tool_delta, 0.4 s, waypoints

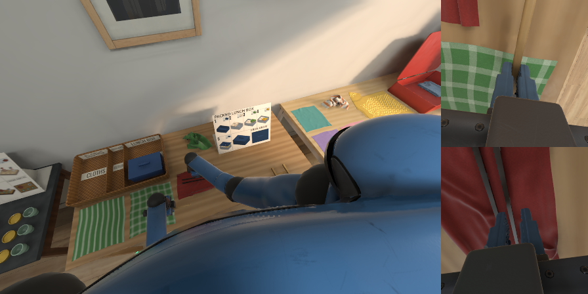R -154 924 353, 0 100 0, -20 0 98, 18. L -283 906 135, 0 100 0, 26 0 -97, 9. Base. Camera 1726, 0 85 52, 100 0 0

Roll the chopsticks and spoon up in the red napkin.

R437521483500500497508 L551454504500501503498 B500500500
